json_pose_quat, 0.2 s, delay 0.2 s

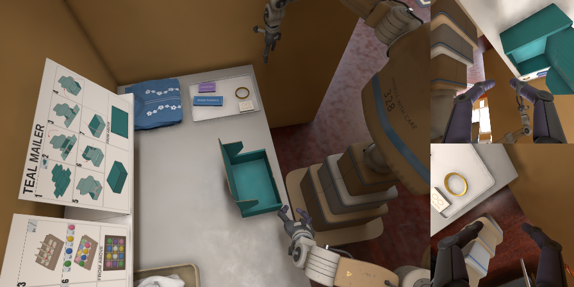R 332 -580 960, 0 0 -100, -58 -81 0, 69, tips 0 -43 146, 0 42 147. L 430 166 978, -13 -70 -70, 92 -34 17, 26, tips 0 21 146, 0 -21 147. Base. Camera 648 360 1942, 1 -46 -89, -99 14 -9
{"right": {"position": [0.332, -0.580, 0.960], "rotation": [0.001, 0.952, -0.307, 0.001], "gripper": 0.069, "thumb": [0.000, -0.043, 0.146], "index": [0.000, 0.042, 0.147]}, "left": {"position": [0.430, 0.166, 0.978], "rotation": [0.282, 0.775, 0.498, -0.266], "gripper": 0.026, "thumb": [0.000, 0.021, 0.146], "index": [0.000, -0.021, 0.147]}, "base": [0.000, 0.000, 0.000]}

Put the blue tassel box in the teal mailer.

{"right": {"position": [0.331, -0.578, 0.961], "rotation": [0.001, 0.952, -0.307, 0.003], "index": [0.000, 0.043, 0.147]}, "left": {"position": [0.429, 0.168, 0.978], "rotation": [0.283, 0.775, 0.498, -0.266]}, "base": [0.023, -0.018, 0.078]}
